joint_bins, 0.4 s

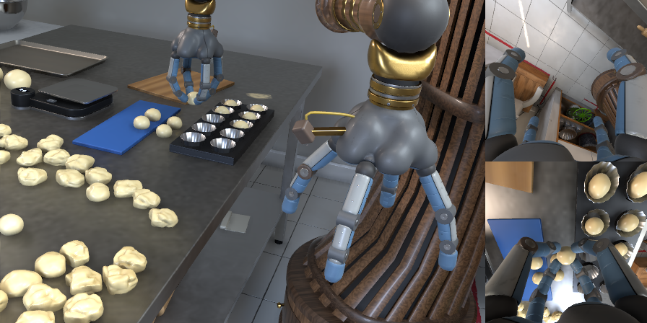R joints 46 40 -91 95 39 -93 -54, 612 -123 78, 1 1 -100, -20 98 0, 33, tips 0 -28 178, 27 0 178, 0 25 178, -27 0 178. L joints -1 49 79 88 -48 -97 55, 533 677 165, 0 0 -100, 71 -71 0, 195, tips 0 110 179, 110 0 179, 0 -110 179, -110 0 179. Torso joints 517. Base. Camera 887 1231 543, -27 -86 -42, -96 26 9

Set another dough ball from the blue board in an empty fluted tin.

126 116 118 139 116 124 144 41 128 128 128 128 128 128 128 128 128 128 128 128 128 128 128 128 128 128 128 255 128 128 128 128 128 128 128 128 128 128 128 128 128 128 128 128
